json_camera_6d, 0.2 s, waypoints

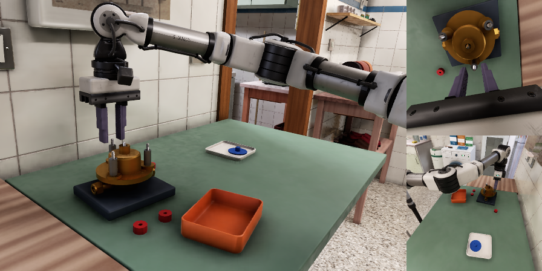R -191 -1 667, -6 96 29, -69 17 -71, 28. Base. Camera 1183, 5 -96 -29
{"arm": {"position": [-0.191, -0.001, 0.667], "rotation": [0.724, 0.236, -0.648, -0.687, 0.171, -0.706], "gripper": 0.028}, "base": [0.000, 0.000, 0.000]}

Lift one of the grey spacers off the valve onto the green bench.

{"arm": {"position": [-0.192, 0.027, 0.675], "rotation": [0.725, 0.236, -0.647, -0.686, 0.171, -0.707], "gripper": 0.000}, "base": [0.000, 0.000, 0.000]}
